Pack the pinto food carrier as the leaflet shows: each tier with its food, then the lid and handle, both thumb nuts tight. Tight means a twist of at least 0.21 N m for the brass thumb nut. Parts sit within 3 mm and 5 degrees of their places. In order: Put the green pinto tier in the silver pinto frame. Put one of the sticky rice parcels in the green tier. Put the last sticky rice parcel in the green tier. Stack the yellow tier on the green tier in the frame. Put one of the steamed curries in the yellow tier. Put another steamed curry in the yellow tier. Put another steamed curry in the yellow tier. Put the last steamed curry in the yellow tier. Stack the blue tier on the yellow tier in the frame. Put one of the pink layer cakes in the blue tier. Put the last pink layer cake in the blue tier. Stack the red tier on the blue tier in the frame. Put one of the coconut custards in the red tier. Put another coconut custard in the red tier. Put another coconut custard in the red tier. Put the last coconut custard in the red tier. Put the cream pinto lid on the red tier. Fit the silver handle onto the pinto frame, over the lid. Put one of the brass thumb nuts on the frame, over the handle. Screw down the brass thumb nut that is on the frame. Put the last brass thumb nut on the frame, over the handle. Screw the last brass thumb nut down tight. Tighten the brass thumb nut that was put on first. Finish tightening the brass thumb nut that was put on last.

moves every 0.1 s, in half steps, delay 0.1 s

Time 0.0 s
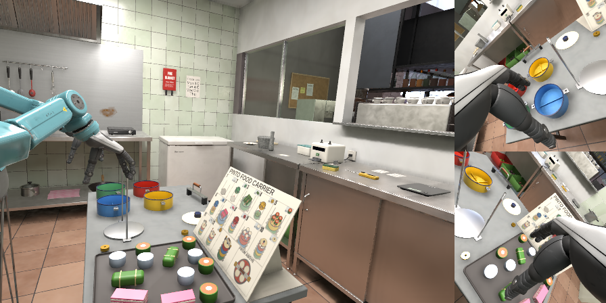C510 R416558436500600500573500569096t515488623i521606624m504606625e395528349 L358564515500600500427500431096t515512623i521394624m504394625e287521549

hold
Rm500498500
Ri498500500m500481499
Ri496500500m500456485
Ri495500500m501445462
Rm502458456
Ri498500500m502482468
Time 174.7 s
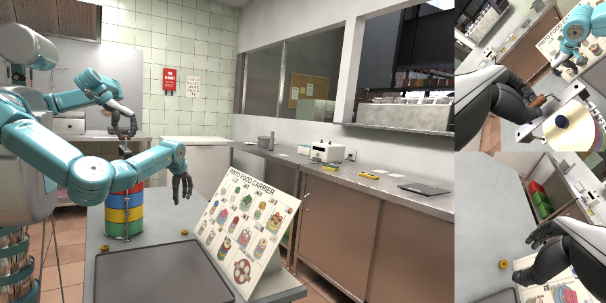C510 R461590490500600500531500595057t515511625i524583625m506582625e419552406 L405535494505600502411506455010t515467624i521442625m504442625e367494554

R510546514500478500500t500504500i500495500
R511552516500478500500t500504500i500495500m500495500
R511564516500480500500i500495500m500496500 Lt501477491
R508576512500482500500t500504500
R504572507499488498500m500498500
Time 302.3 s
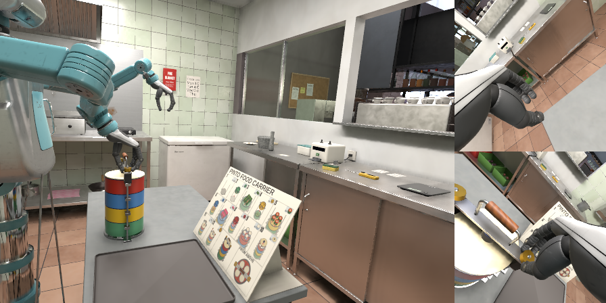C510 R414560477500600501587500550016t510531623i525559625m505565625e421489400 L419509590500600500411500455028t515475625i521432626m504431625e331490589

Rt513526491i497488495m500485493
Rt505511497i498495498m500493497
Rt499500500i500501500m500501500
Rt499499500
Rt500498500i500502500m500501500
Ri500502500m500502500
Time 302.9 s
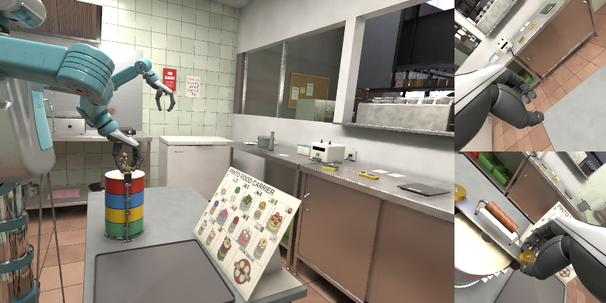C510 R414560477500600501587500550020t509529624i526561625m505566625e421489400 L419509590500600500411500455028t515475625i521432626m504431625e331490589

Rt501496500i500505500m500504500
Rt503493500i499510500m501507500
Rt504495501i498511500m501504500
Ri498506500m501501500
Rt503499500i499501500
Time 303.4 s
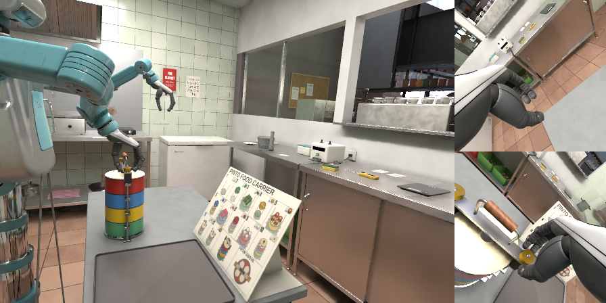C510 R414560477500600501587500550035t513522624i524572625m506572625e421489400 L419509590500600500411500455028t515475625i521432626m504431625e331490589

Rt502500500
hold
hold
R501474502
R499448504
R491432521498494501500
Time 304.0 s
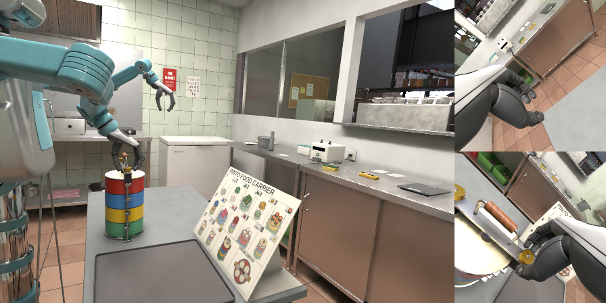C510 R414556477500600501587500550034t515522624i524572625m506572625e421487399 L419509590500600500411500455028t515475625i521432626m504431625e331490589

R479430543498486501500e509452541
R465448570500478500500
R457474586500474500500
R455496593500472500500
R455508591500472500500e500506589
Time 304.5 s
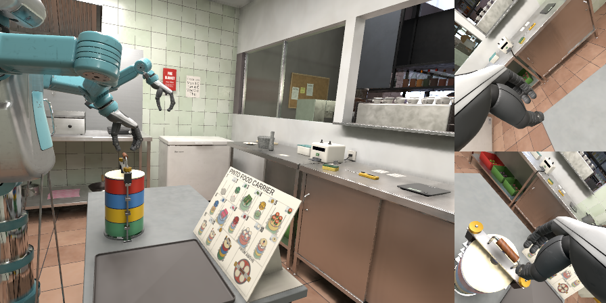C510 R408544490500600500579500561034t515522624i524572625m506571625e423480412 L419509590500600500411500455028t515475625i521432626m504431625e331490589

R457528584500472500500e494512585
R461544575500474500500
R473550553502480499500
R484542531502488501500
R493526512502494501500
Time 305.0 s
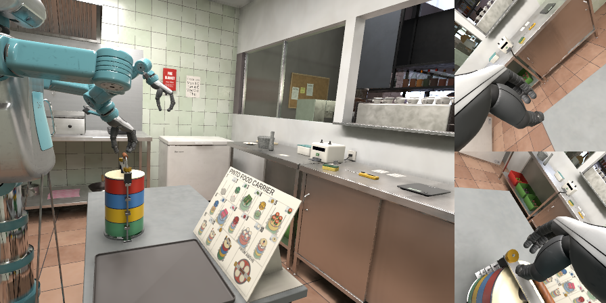C510 R397551511500600499562501578034t515522624i524572625m506571625e422485433 L419509590500600500411500455028t515475625i521432626m504431625e331490589

hold
hold
hold
R501518502
R501532502t500503500i500498500m501497500
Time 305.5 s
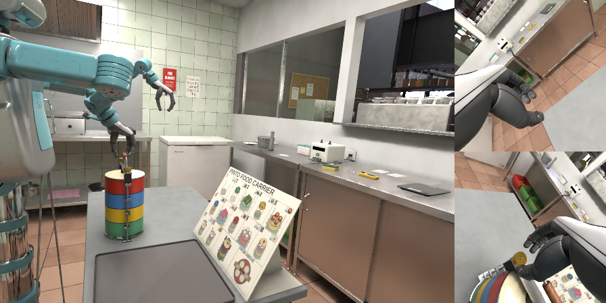C510 R396555513500600500560500580034t515522624i524572625m506571625e421487434 L419509590500600500411500455028t515475625i521432626m504431625e331490589

R500526500t500505500i500496500m501495500
Ri500496500m500495500
Rt500504500i500496500m500495500
Rt500504500i500496500m500495500
Rt500504500i500496500m500495500
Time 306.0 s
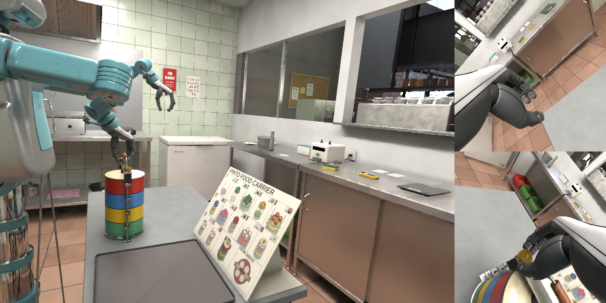C510 R396559513499600500560500580024t515527624i524567625m507565625e421491434 L419509590500600500411500455028t515475625i521432626m504431625e331490589

Rt500499500i500495500m500497500
Rt500504499i500499500m500498499
Rt501510497i499497499m500496498
Rt502517495i499495498m499494497
Ri499494498m499493497
Rt501516496i499492498m499492497
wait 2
R501500502500506500500m500494498
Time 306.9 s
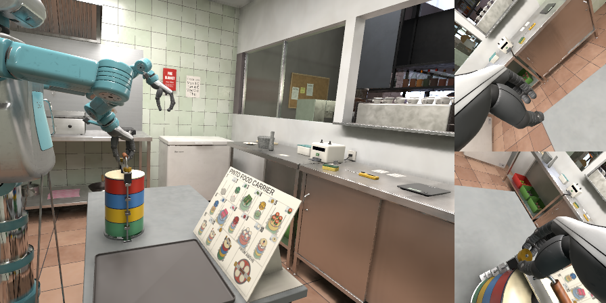C510 R396559513500600500560500580019t515529624i524564625m506562625e421491434 L419509590500600500411500455028t515475625i521432626m504431625e331490589

R501500502500536500500e490508532
R501500502500568500500
R501500502499584498500
R501500502499590498500e465536570
R500500500500590500500t505516495i499494498m500493497
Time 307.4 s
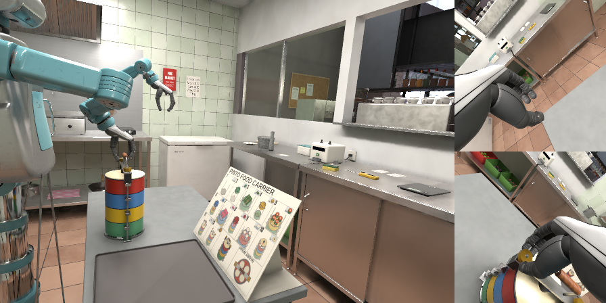C510 R396559513500600500591500542018t512529624i524563625m506562625e417495443 L419509590500600500411500455028t515475625i521432626m504431625e331490589

R500500500500590500500e462522564
R500500500498590501500e463506562
R501498502498584499500t504512497i499495499m500495498
R501500502499554498500t501504499i500498499m500498499
R500500500500514500500t500499500i500501500m500501500e494502508
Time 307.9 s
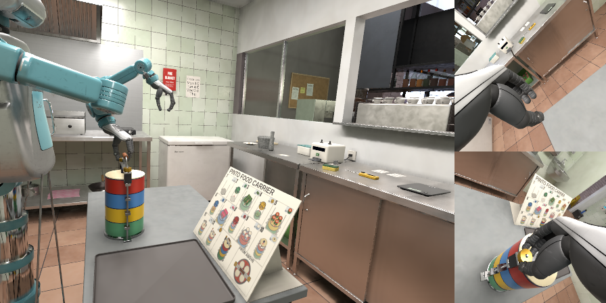C510 R396559513500600500593500464019t512529624i524564625m506563625e407502459 L419509590500600500411500455028t515475625i521432626m504431625e331490589

R502500499500460500500t500499500i500501500m500501500e517494479
R502500501500416500500t500498500i500502500m500502500
R500500500500394500500t500498500i500502500m500502500
R500500500500390500500t500496500i500504500m500504500
R499500498500390500500i500503500e544454419
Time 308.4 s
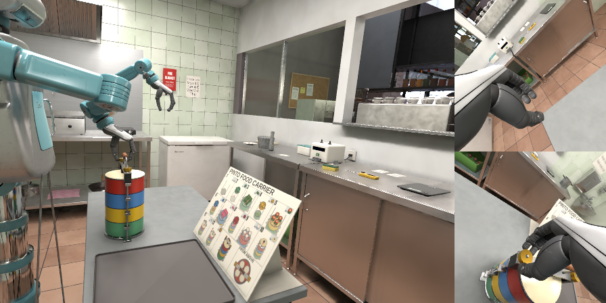C510 R396559513500600500594500533026t512525624i524567625m506566625e415496448 L419509590500600500411500455028t515475625i521432626m504431625e331490589

R499500498501390502500t500498500m500504500
R499500498501390502500t501500500m500502500e531454417
R500500500501390502500t503504500i499497500m500496500
R500500500501390502500t503506500i499495500e511438458
R500500500501398502500m500494500
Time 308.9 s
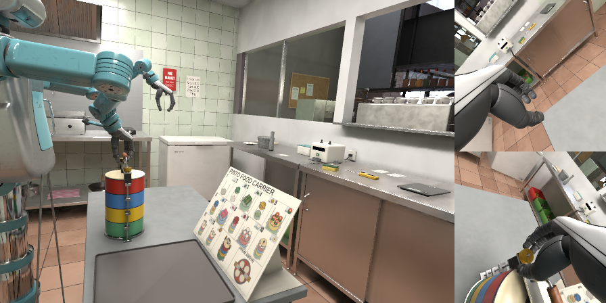C510 R396560513500600499532501595027t514525624i524567625m506567626e422486432 L419509590500600500411500455028t515475625i521432626m504431625e331490589

R502496501502436501500t500502500i500501500m500500499
R501498502502482501500t497505499i500497499m501496498
R499500498499536502500t500509497i499495498m500494497
R500502500499582502500t500507498i500496499m500495499e501568498
R502500499500606500500t501507498m500494498
